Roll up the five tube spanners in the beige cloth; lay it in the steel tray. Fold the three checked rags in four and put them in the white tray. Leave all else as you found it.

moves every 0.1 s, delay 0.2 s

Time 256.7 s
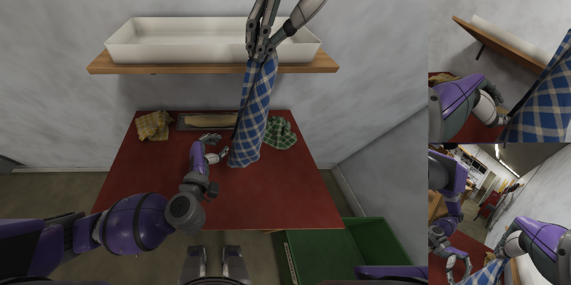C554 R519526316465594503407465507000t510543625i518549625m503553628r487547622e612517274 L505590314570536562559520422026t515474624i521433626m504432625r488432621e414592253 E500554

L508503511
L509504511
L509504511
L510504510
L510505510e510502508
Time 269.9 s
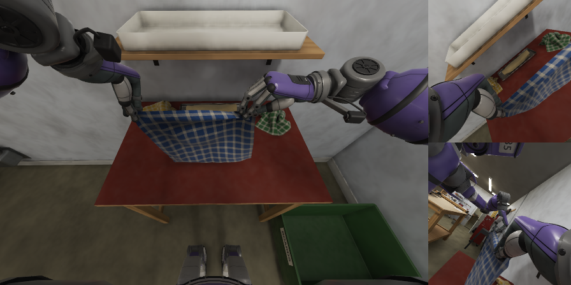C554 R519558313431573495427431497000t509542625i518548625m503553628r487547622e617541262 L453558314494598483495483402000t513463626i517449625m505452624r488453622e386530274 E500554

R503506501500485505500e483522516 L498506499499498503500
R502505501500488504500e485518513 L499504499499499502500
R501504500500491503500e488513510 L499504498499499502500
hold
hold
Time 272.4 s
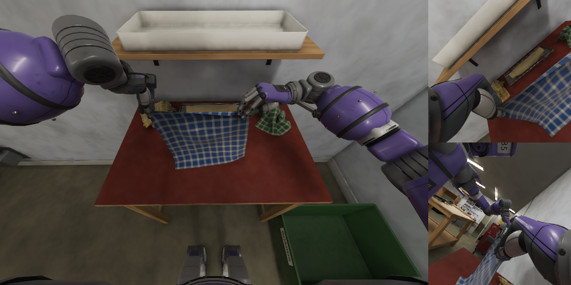C554 R522575331429569488432428488000t509542625i518548625m504554628r487547622e600562275 L451574333490599495499495400000t513463626i517449625m505452624r488453622e389537277 E500554

R501514522501507498500 L499515521506499500500
R501514521501507497500e495499507 L499515521507500500500
R501514521500507497500e494498507 L498515521507500500500
R501514520500507498500 L498516521506500500500t504472489
R501516519501507498500 L499517520506500500500
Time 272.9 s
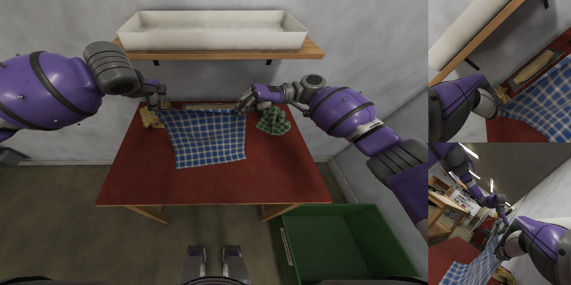C554 R522582342431572495428431495000t509542625i518548625m504554628r487547622e596563279 L451581345490599505500505400000t513463626i517449625m505453624r488453622e391542279 E500554

R501518518501507497500 L499519518506500500500
R501518518500507497500 L498519517505500500500e503507502
R501518517500507497500 L498520517505500500500e504507502
R502520517500507497500 L499521518505500500500
R502519516501507497500 L499521516505500500500
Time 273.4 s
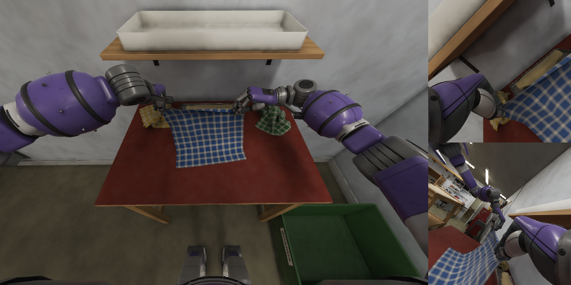C554 R522591351434575503425434504000t509542625i518548625m504555629r487547622e591564282 L451590355490599514499514401000t513463626i517449625m505453624r488453622e393547280 E500554

R502521515500506497500 L498523515504499500500
R501521514500505497500 L498523513504499500500
R501520512500505496500 L498522512504500500500
R501518510500504496500 L498520509504500500500
R502513507500503497500 L498514506
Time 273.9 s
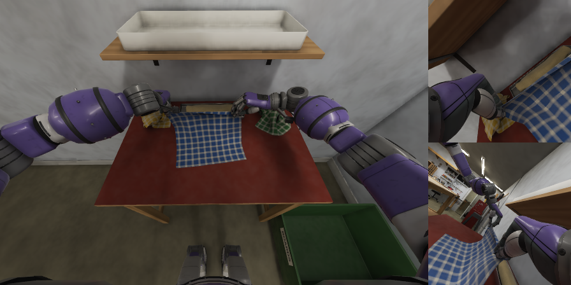C554 R522602359438578508423437511000t509543625i518548625m504555629r487547622e585567285 L451602363490597521500521402000t513463626i517449625m505453623r488453622e397552281 E500554

R502507504 L498508503
L498503501501500501500
hold
hold
hold
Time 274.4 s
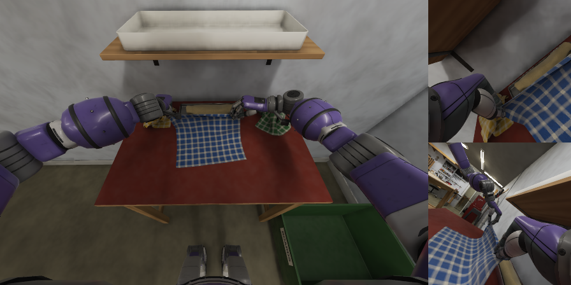C554 R522607361440580510422439513000t509543625i518548625m504555629r487547622e582568287 L452607365490596525499525403000t513463626i517449625m505453623r488453622e398556281 E500554

hold
R503502500500499499500 L500501496501498500500
R504505498500497497500 L502502490502497500500
R506507493500495496500 L505504483503496500500
R507508487500494497500 L507505479504496500500e498506493
R508509484500493498500 L507508476505496500500e498508493
R508509483500492498500e505498499 L507508476505496500500
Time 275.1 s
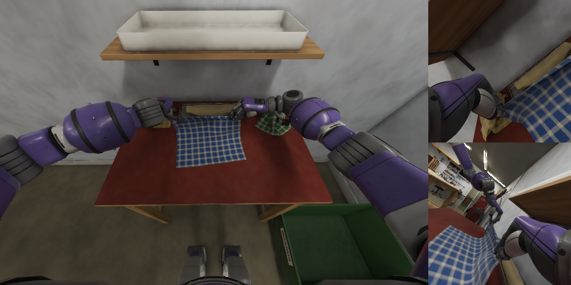C554 R522609360442581507419442510000t509543625i518548625m504555629r487547622e581567288 L453607361489596527502527404000t513463626i517449625m505453623r488453622e398558279 E500554

R508509483500491498500 L506510475504496499500
R507507484500491498500 L506507476504495499500
R506511484500492498500 L505510476504495500500
R505511484500492498500 L505510477504496500500
R506511484500492498500 L505513477504496500500
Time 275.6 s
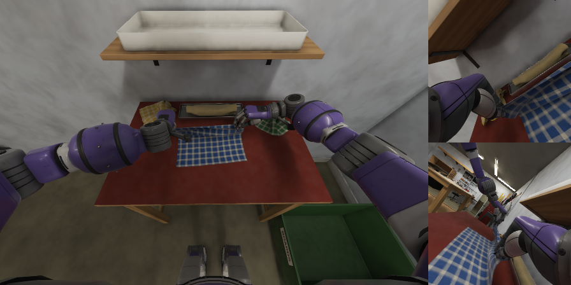C554 R526614351444583499417444498000t509543625i518548625m504555629r487547622e583567287 L456612349488593534510535407000t514463626i517449625m505453623r488453622e398563275 E500554

R505512485500493498500 L505514478504496500500
R504514486500493498500 L505515478504495500500
R504514486500492498500 L504515479505495500500e506513493
R504513486500492498500 L503516480505495500500
R503513486500493498500 L503517480504495500500
